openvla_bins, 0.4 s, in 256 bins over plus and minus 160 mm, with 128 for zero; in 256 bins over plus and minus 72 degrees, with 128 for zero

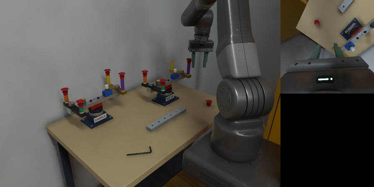R 289 -141 1154, 2 89 45, -100 1 3, 45. Base. Camera 1380, -2 -90 -44

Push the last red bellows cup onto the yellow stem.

157 189 112 128 128 128 107 128 128 128
